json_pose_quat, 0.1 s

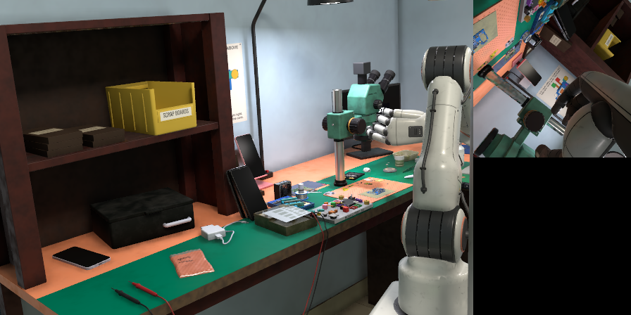R 345 -588 212, 71 -70 6, 70 71 -4, 42, tips 21 24 172, 21 111 174, 8 62 105, -14 57 94, -30 56 84. Camera -201 1183 560, 52 -83 -22, -86 -51 -8
{"arm": {"position": [0.345, -0.588, 0.212], "rotation": [0.667, 0.247, 0.640, -0.291], "gripper": 0.042, "thumb": [0.021, 0.024, 0.172], "index": [0.021, 0.111, 0.174], "middle": [0.008, 0.062, 0.105], "ring": [-0.014, 0.057, 0.094], "little": [-0.030, 0.056, 0.084]}}

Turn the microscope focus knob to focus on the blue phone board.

{"arm": {"position": [0.358, -0.598, 0.209], "rotation": [0.679, 0.120, 0.677, -0.256], "thumb": [0.021, 0.023, 0.172], "middle": [0.008, 0.062, 0.106]}}
